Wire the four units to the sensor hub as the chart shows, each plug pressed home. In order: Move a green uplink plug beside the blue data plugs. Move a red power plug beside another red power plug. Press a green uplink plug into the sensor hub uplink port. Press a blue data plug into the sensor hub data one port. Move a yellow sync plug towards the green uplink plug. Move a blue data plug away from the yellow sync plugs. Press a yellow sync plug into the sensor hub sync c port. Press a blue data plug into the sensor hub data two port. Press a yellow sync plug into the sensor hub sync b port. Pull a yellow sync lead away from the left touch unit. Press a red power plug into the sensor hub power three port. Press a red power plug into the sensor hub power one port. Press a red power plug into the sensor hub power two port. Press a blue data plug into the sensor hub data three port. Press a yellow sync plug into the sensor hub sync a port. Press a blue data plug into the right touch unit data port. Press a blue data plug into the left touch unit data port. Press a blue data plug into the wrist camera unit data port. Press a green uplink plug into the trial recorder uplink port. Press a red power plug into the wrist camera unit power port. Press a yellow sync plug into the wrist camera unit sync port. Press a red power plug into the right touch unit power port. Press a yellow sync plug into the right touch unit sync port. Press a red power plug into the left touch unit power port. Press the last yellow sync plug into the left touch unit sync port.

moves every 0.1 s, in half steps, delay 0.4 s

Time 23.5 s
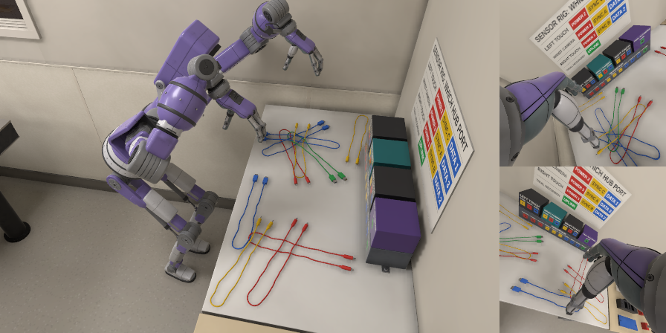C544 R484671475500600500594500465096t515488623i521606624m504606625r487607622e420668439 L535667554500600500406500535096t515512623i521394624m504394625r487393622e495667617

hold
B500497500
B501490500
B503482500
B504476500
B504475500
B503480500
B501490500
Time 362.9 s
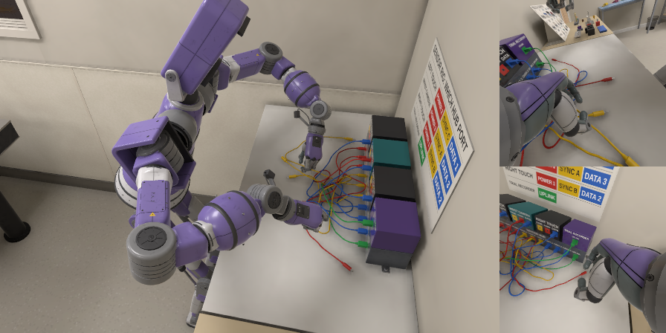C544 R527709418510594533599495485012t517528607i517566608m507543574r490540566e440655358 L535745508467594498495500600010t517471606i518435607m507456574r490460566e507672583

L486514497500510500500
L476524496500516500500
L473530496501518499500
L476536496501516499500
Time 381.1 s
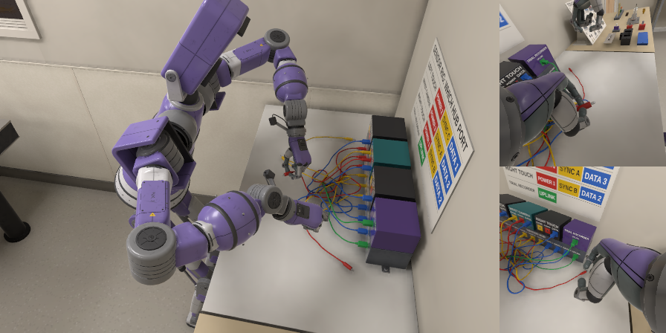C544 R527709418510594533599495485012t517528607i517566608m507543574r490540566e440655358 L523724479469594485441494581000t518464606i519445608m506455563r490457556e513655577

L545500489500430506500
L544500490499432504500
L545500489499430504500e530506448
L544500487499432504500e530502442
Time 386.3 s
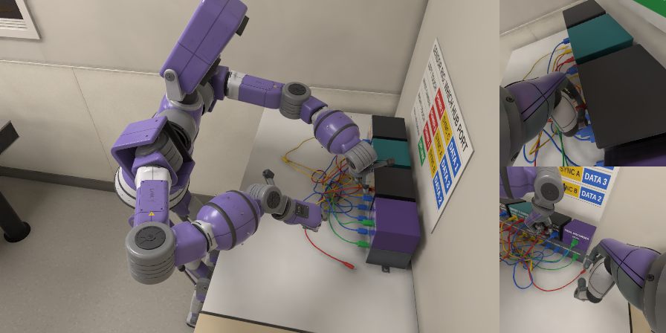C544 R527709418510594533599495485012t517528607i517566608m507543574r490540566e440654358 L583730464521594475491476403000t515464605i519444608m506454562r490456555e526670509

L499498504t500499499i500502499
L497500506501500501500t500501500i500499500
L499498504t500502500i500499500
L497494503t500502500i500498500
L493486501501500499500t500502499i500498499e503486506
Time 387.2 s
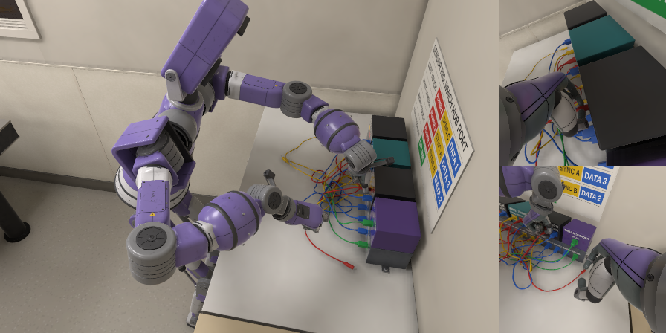C544 R527709418510594533599495485012t517528607i517566608m507543574r490540566e440654358 L583730465521594475491477403003t515467606i518442608m506454562r490456555e526670511

L448456510528500494500t501499500m500500505r500501505
L455466509524500496500m500500502e499472487
L473482504514500500500t501500500m500500502e499478490
hold
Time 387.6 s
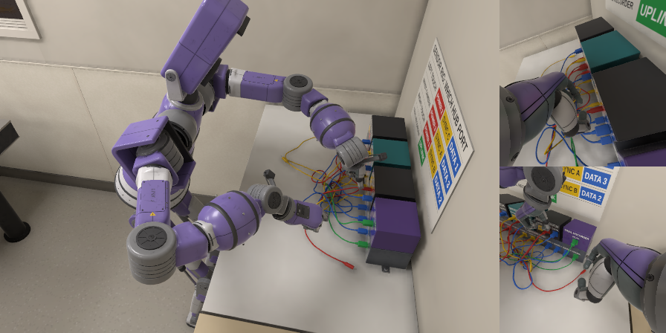C544 R527709418510594533599495485012t517528607i517566608m507543574r490540566e440654358 L576721466526595484491486401008t516470606i518437608m506456569r490459562e527665514

L499502501501498501500
Lm500500501
hold
L500500503t500502500i500499500r500500501
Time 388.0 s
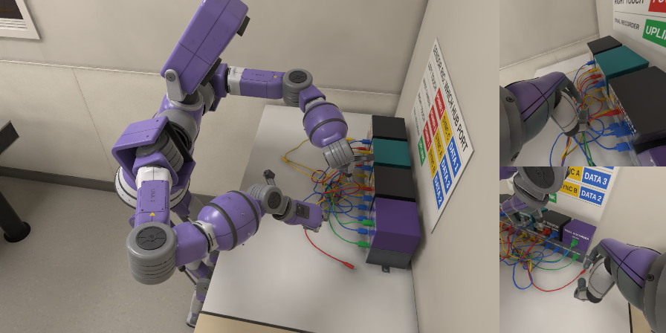C544 R527710418509594533599495485012t517528607i517566608m507543574r490540566e440655358 L568716468528596498491500400008t517469606i518436608m506457573r490460565e527660512

L504504524500502500500
L509508551500504500500i500499500
L516512583499504499500e511486582
L519514606499504499500e507474600
L520514619499504499500e500480607
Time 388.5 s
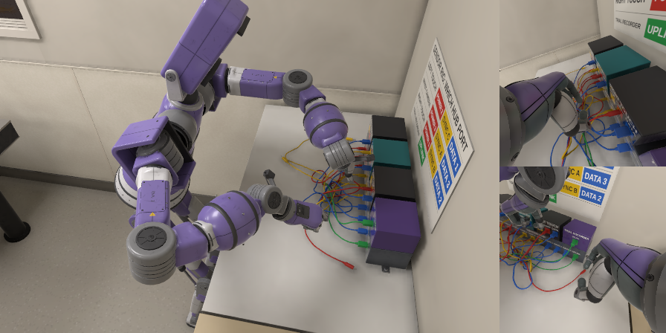C544 R527709418510594533599495485012t517528607i517566608m507543574r490540566e440654358 L568715469528596498492500400008t518470606i518436608m506457574r490460566e527660512

L520514622500504500500e492490610
L520512622500504500500e485498609
L520512624501504499500e476498609
L521510623500504497500e470496600
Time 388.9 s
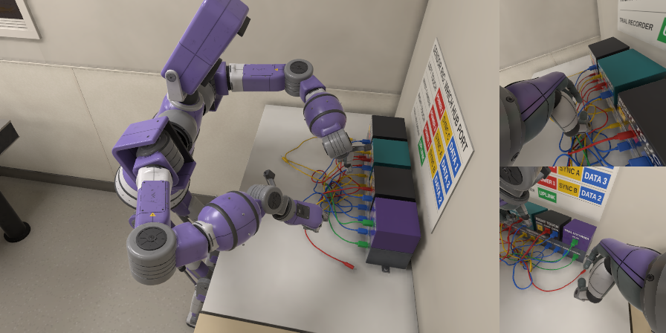C544 R527709418510594533599495485012t517528607i517566608m507543574r490540566e440655358 L572718487529596496488500401010t518471606i518435608m506457574r490460566e529657534

L521510623500504500500
L520512624500504500500
L521512623500504497500
L521520620500504497500
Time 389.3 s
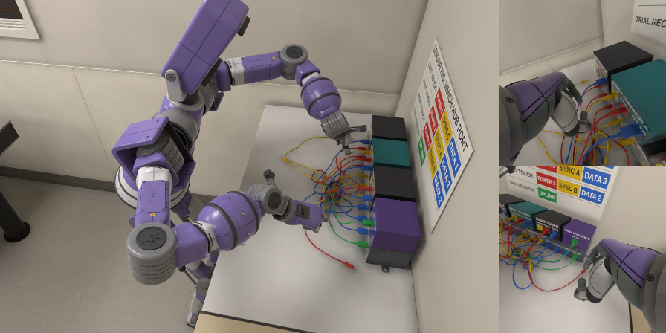C544 R527710418510594533599495485012t517528607i517566608m507543574r490540566e440655358 L576720509530595495485500401010t518471606i518435608m506457574r490460566e526657551

L521530620500504500500
L519548612500504500500
L516562598500504497500e469520537
L511574571500504497500
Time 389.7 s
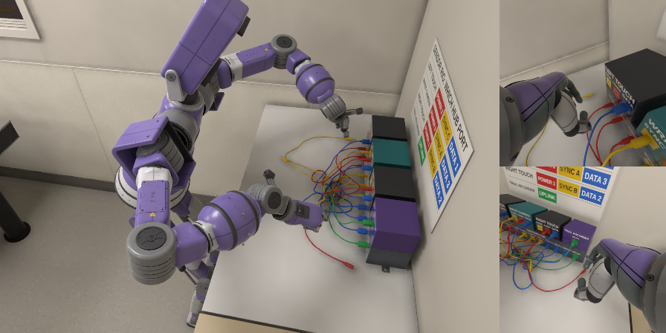C544 R527709418510594533599495485012t517528607i517566608m507543574r490540566e440655358 L581723538531595494482500402010t518471606i518435608m506457574r490460566e516658574

L506572540
L503562517
L501544504
L500524500
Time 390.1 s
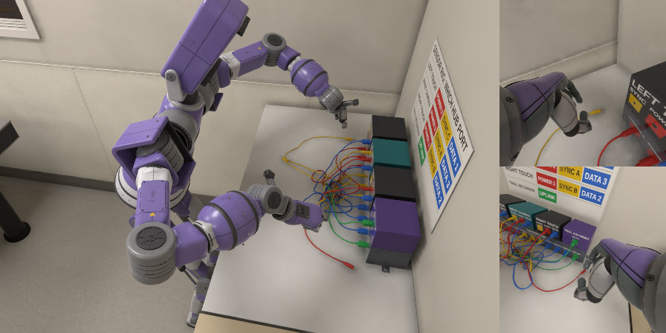C544 R527709418510594533599495485012t517528607i517566608m507543574r490540566e440654358 L584732558531595493479500402010t518471606i518435608m506457574r490460566e510661581

hold
hold
hold
L508506497500504500500
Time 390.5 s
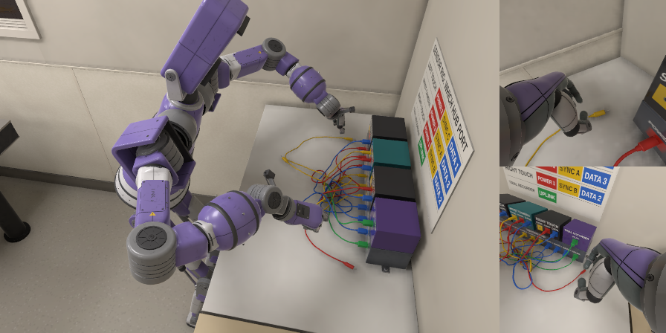C544 R527709418510594533599495485012t517528607i517566608m507543574r490540566e440654358 L585746564531595493478500402010t518471606i518435608m506457574r490460566e510667581

L517514497500506500500
L524524496500508500500
L528530494501510499500
L524536496500508497500e516514479
L517538497499506499500
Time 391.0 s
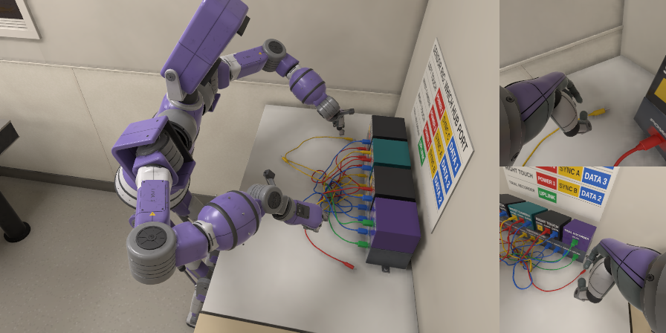C544 R527709418510594533599495485012t517528607i517566608m507543574r490540566e440654358 L586747564531595492477500403010t518471606i518435608m506457574r490460566e511668580

L510532499500504500500
L504524499
L501516499
L500510500
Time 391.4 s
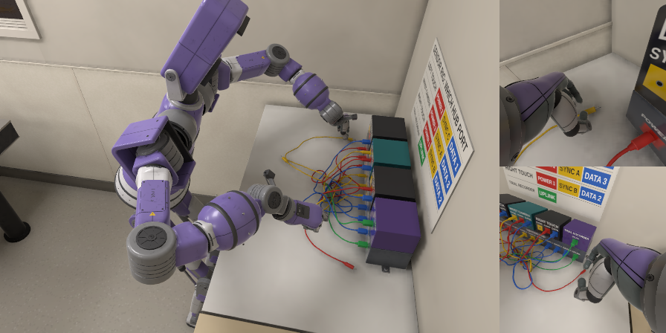C544 R527709418510594533599495485012t517528607i517566608m507543574r490540566e440654358 L591752563531595491472500404010t518471606i518435608m506457574r490460566e513670577

hold
L500502500
hold
hold
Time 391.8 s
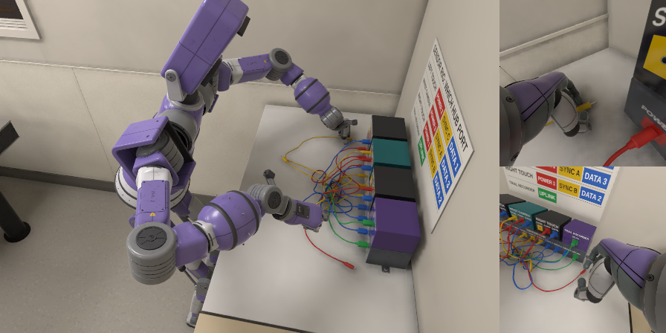C544 R527709418510594533599495485012t517528607i517566608m507543574r490540566e440654358 L592758562531595490470500405010t518471606i518435608m506457574r490460566e514673574

Lt500497500i500503500
Lt500495500i500505500
L500502500
Li501505500
Li501505500
Lt500499500i501505500
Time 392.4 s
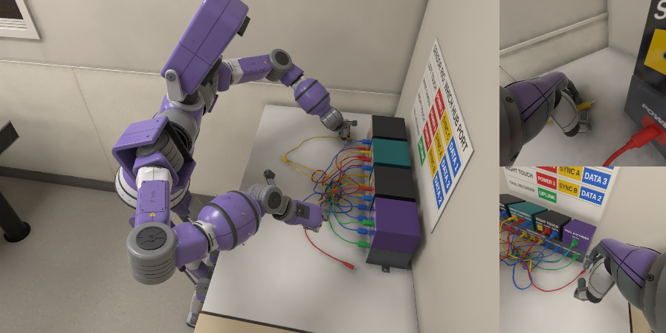C544 R527709418510594533599495485012t517528607i517566608m507543574r490540566e440654358 L592758562531595490470500405010t518471606i518435608m506457574r490460566e514673574

Lt500501500i500501500
Lt500493496i501507495m500500499r500500498
L500502500t502484491i503515490m500500497r500500497
Lt503478486i505520485
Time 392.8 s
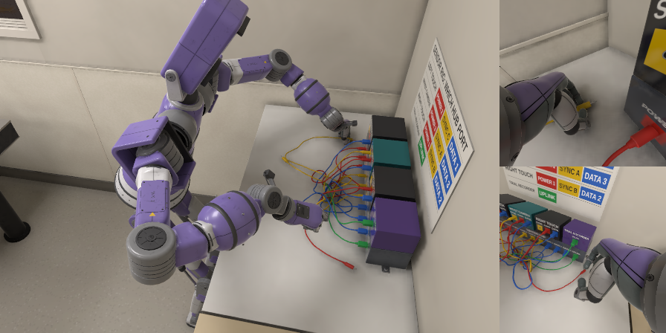C544 R527709418510594533599495485012t517528607i517566608m507543574r490540566e440654358 L592759562531595490470500405002t518466606i519442608m506457574r490460566e514673574

Lt503481489i504517489m500500497r500500497
Lt502484491i503515491m500500497r500500497
Lt501488495i502512494m500500497
Lt501491496i502510495m500500497r500500497
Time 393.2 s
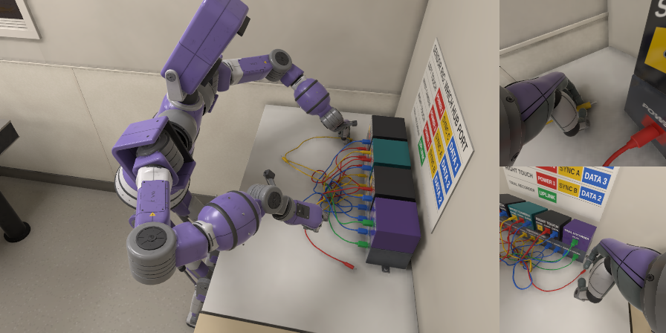C544 R527709418510594533599495485012t517528607i517566608m507543574r490540566e440655358 L592759562531595490470500405000t518465605i519444607m506457573r490460565e514674574

L499500501m500500497
L493496501m500500497r500499497
L484486504
L473464504m500500497r500499498
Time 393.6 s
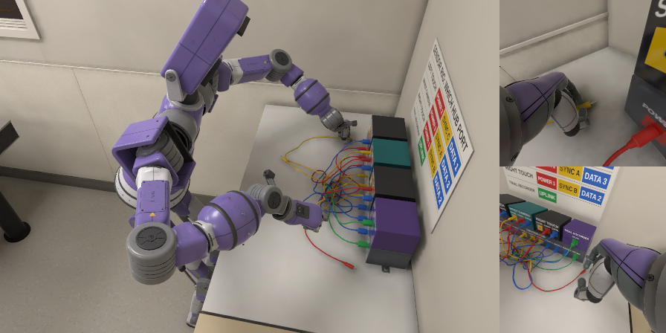C544 R527709418510594533599495485012t517528607i517566608m507543574r490540566e440654358 L592759562531595490470500405000t518464606i521444608m506457569r490460561e514673574

L465440504
L467416496497500500500t501489494i502511493m500499498r500499498e470454541
L473398484t501487493i502513492e475450534
L480392460497498500500t502485491i503515490m500499499r500499499e484456518
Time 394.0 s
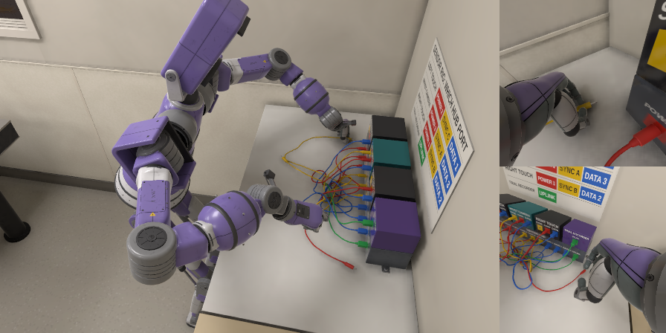C544 R527709418509594533599495485012t517528607i517566608m507543574r490540566e440655358 L591758563531595490470500405000t518465606i519444608m506457566r490459558e513673575

L482402439497498500500t502482489i504517488r500499500e499466501
L483422412494498500500t503480488i504519487e517472483
L480452395494496500500t503478486i505521485e534482463
L477472384496496501500e545490446
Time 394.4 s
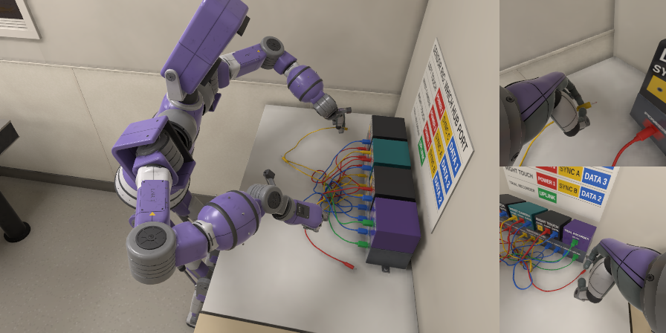C544 R527709418510594533599495485012t517528607i517566608m507543574r490540566e440654358 L584741562532594489470499405000t518464606i519444608m506456563r490458556e507664584

L479480377494498500500e548492438
L476496380494498500500e548500432
L477498381494496500500t502482489i504517487r500499499e545502426
L476498380494496500500t501487492i503514491m500499498r500499498e545502415
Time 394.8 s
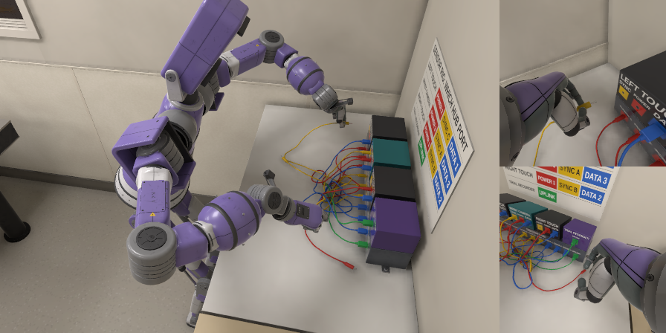C544 R527709418510594533599495485012t517528607i517566608m507543574r490540566e440654358 L580724543533593487472496404000t518464606i519444608m506455563r490457556e512658578

L479502383494498500500t501491495i502510494e539506415
L480506381494498500500m500499499e535510408
L484504380493498499500m500500501r500500501e530512402
L494510387493496499500t501489494i502511493e522514404
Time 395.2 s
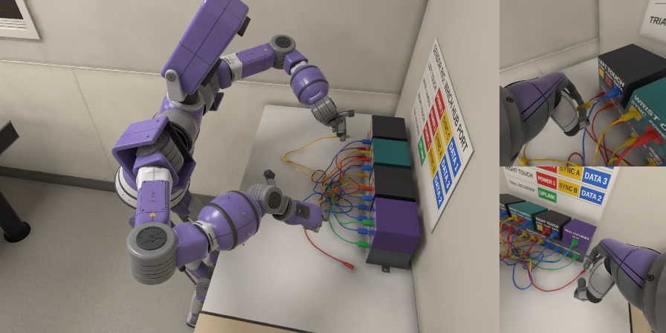C544 R527709418510594533599495485012t517528607i517566608m507543574r490540566e440654358 L575723521534593484474493404000t518464606i519444608m506455563r490457556e520658567

L503518393t502487492i503513491e517520401
L515524414496498499500t502484491i502515489e510522417
L525526441496498499500t503482489i500517488
L527522467t503480487i503519486
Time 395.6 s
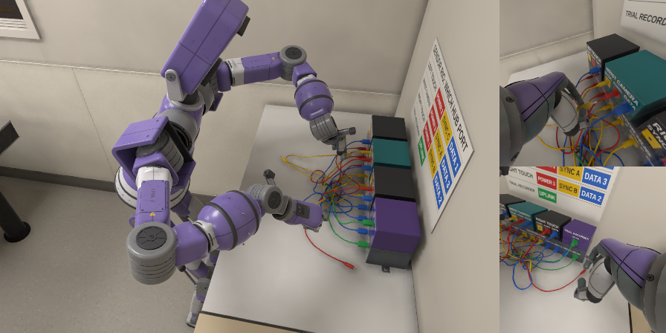C544 R527709418510594533599495485012t517528607i517566608m507543574r490540566e440654358 L571723496534592482476490403000t518465606i519444608m506454561r490456554e527660548

L520516486t503478486i504520484
L511508494t503480487i504519485
Lt502484491i503516489r500500499
Lt502488494i503512492m500500499
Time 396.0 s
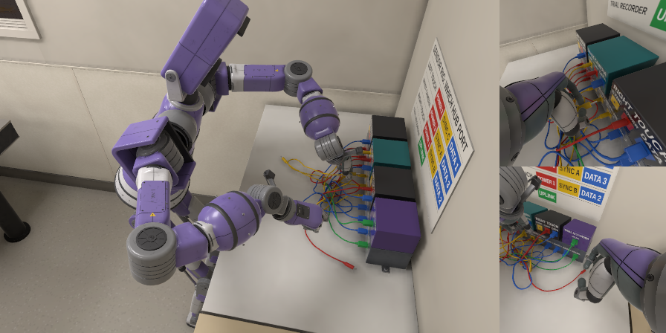C544 R527710417509594533599495485012t517528607i517566608m507543574r490540566e440655358 L574728478535591479478487403000t518465606i519444608m506455562r490456555e529664531

Lt502491495i502510493
Li502510494
Lm500500501r500500501
hold
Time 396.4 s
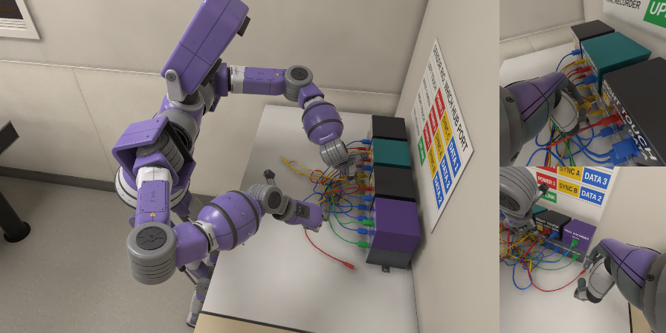C544 R527709418510594533599495485012t517528607i517566608m507543574r490540566e440655358 L576730476535591479478486403000t518464606i519444608m506455562r490456555e529666528

hold
L504500501501500507500
L510502501501502513500
L513502499504502516500
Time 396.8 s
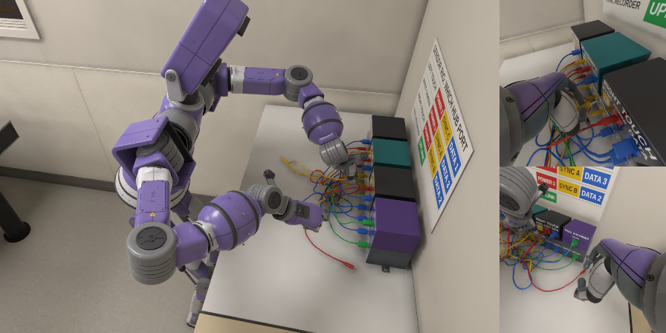C544 R527709418510594533599495485012t517528607i517566608m507543574r490540566e440655358 L576730476535591479478486403001t519465606i519444608m506455562r490456555e529666528

L514502500504502516500
L514502500504502516500
L511502500503502514500
L508500500501500510500
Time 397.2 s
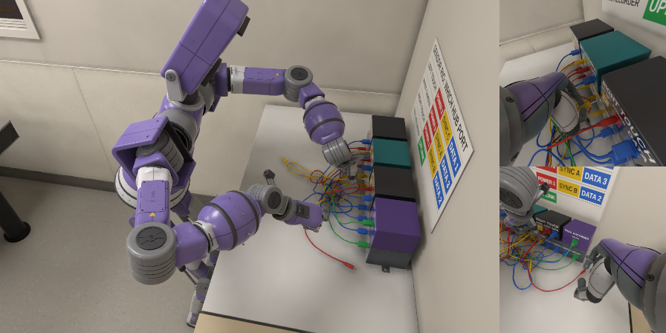C544 R527709418510594533599495485012t517528607i517566608m507543574r490540566e440655358 L577730476531593479478486403001t519465606i519444608m506455562r490456555e529666527

L508500500
L508500497
L508500497
L510500499
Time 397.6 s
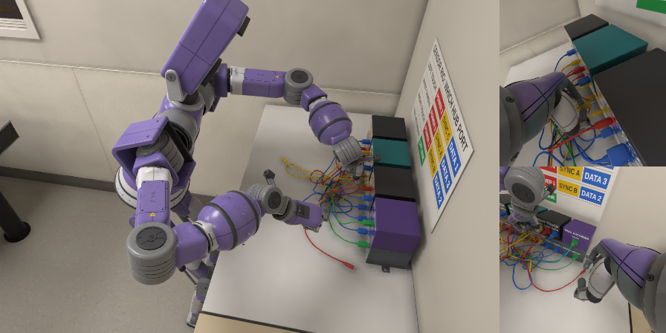C544 R527709418510594533599495485012t517528607i517566608m507543574r490540566e440655358 L580731476520596482479486403001t519465606i519444608m506455562r490456555e529666523

L508500500
L508498500t501488494i503512492
Lt502486492i503514490
Lt503483491i504516488
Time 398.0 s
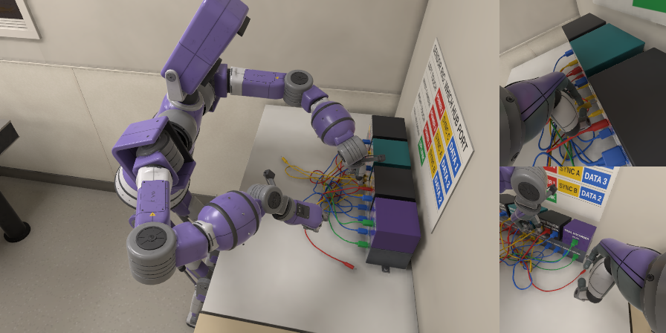C544 R527709418510594533599495485012t517528607i517566608m507543574r490540566e440655358 L581731475519597482479486403001t519465606i519444608m506454562r490456555e529666521

L507500499t503481489i504518486
Lt504479487i505520484
Lt504478486i505521483
L501500499
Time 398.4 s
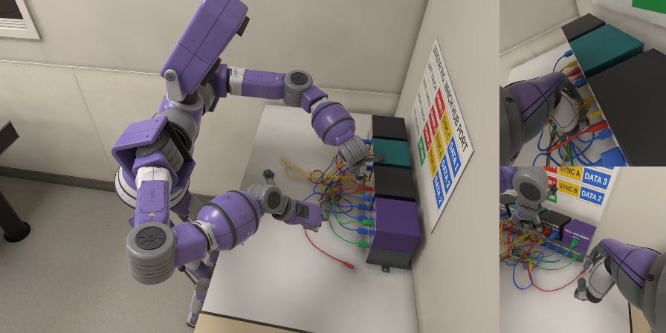C544 R527709418510594533599495485012t517528607i517566608m507543574r490540566e440655358 L582731476519597482479486403000t517465605i519444608m506454562r490456555e528666521

L496500501
L490500501
L486500503t503480488i505519485
Lt502484491i504516488m500500499r500500499
Lt501489494i502512492
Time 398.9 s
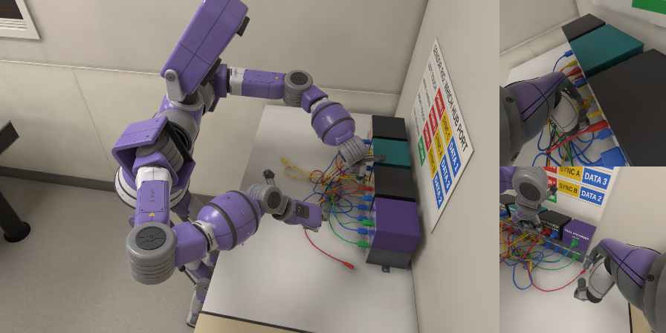C544 R527709418510594533599495485012t517528607i517566608m507543574r490540566e440655358 L581731475519596482479486403000t518465606i519444608m506454562r490456555e529666522

Lt501491495i502510493
hold
Lm500500501r500500501
hold
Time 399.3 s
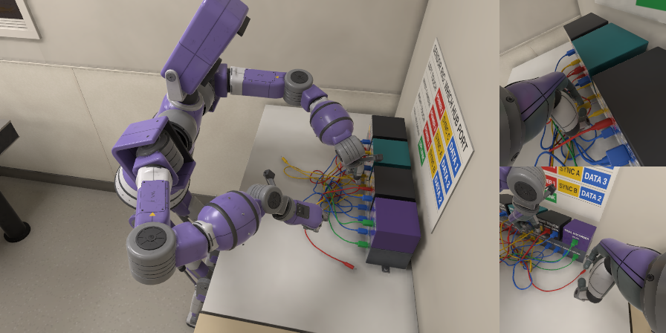C544 R527709418510594533599495485012t517528607i517566608m507543574r490540566e440655358 L580731476519596482479486403000t518465606i519444608m506454562r490456555e529666523

hold
hold
L501498499500502500500
L501496499500502497500e500490500
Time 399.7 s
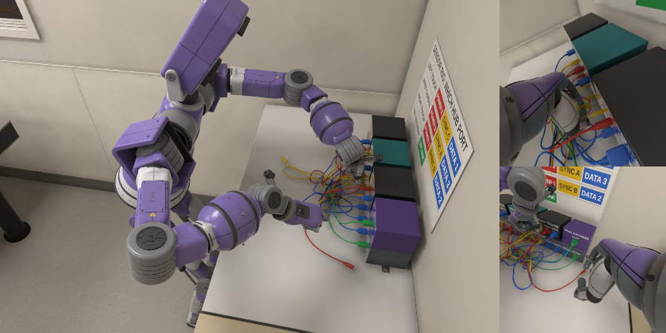C544 R527709418510594533599495485012t517528607i517566608m507543574r490540566e440655358 L580731476519597482479486403001t518465606i519444608m506455562r490456555e529666523

L504496499500502497500
L507498499
L508500497
L510500499
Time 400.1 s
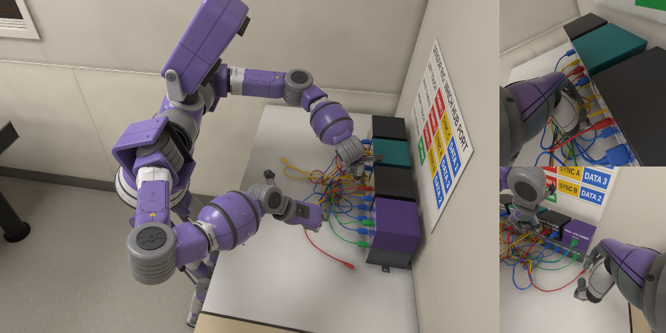C544 R527709418510594533599495485012t517528607i517566608m507543574r490540566e440655358 L580730476519596482478486403001t518465606i519445607m506454562r490456556e529666523

L508500500
L508500500
hold
Lt501489494i502511493
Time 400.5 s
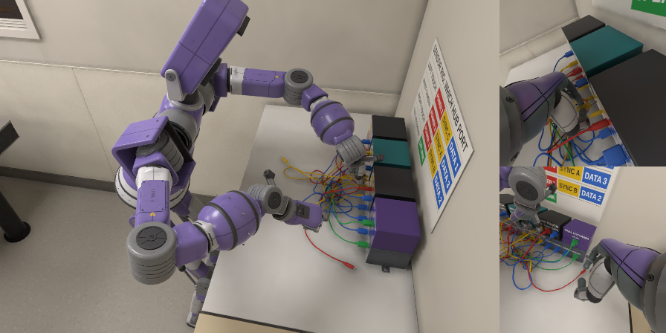C544 R527709418510594533599495485012t517528607i517566608m507543574r490540566e440654358 L581730475520596482478486403001t518465606i519445607m506454562r490456556e529665522

Lt502486493i503513492
Lt503484492i503515490
L503498497t503482489i502517487
Lt504480488i505519486
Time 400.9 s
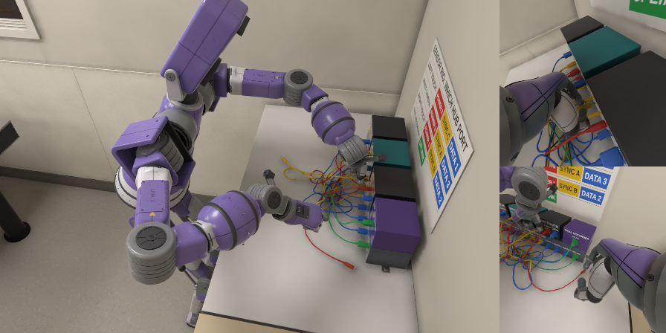C544 R527709418510594533599495485012t517528607i517566608m507543574r490540566e440654358 L582730475520596482478486403001t518465606i519444607m506454562r490456556e528665521

L503500500500498500500t504478486i505521484
L508502500500488500500
L516502499500480500500
L520500500500480500500
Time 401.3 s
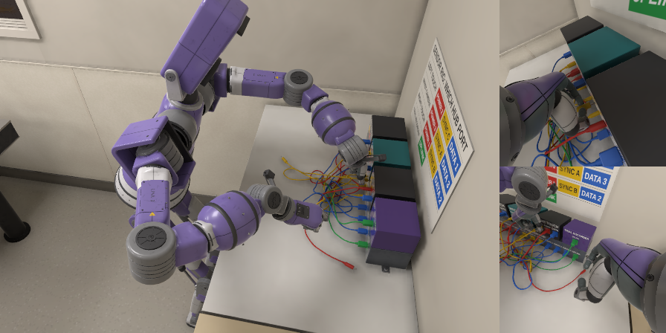C544 R527709418510594533599495485012t517528607i517566608m507543574r490540566e440654358 L582730475520596482478486403000t518465606i519444608m506454562r490456556e528665521

L520500500500484500500
L524500501
L524500501
L518500501
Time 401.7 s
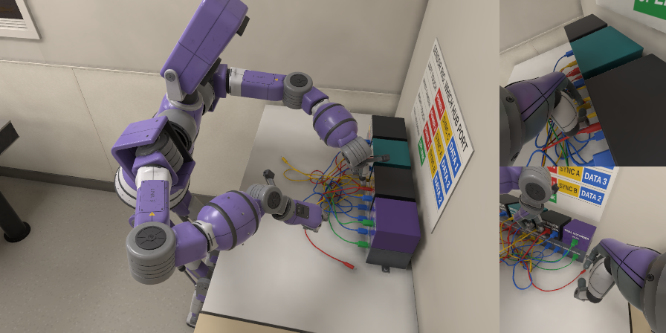C544 R527709418510594533599495485012t517528607i517566608m507543574r490540566e440654358 L584730474521596483486486402000t517465606i519445608m506454562r490456556e528666518

hold
hold
hold
hold
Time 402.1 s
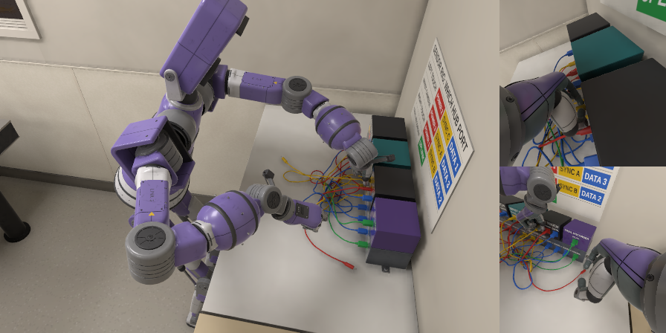C544 R527709418510594533599495485012t517528607i517566608m507543574r490540566e440654358 L585730474521596484491486401000t515464606i519444608m506454562r490456556e527667513

hold
L507498504t505481488i505518486
L500498506t502492496i502509495
L497498506500498500500t500501500i500500501
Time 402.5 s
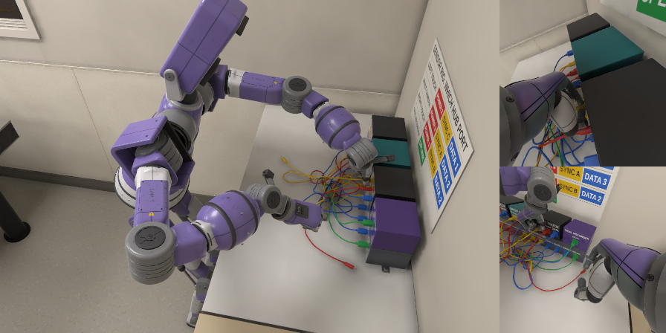C544 R527709418510594533599495485012t517528607i517566608m507543574r490540566e440654358 L585730474522596484491486401000t515464606i519444608m506454562r490456556e527667513

Li500499500
L497494503t499502500i499498500
L494486503501500499500t500502499i500497499
L484472504504500496500t500505501i499495500
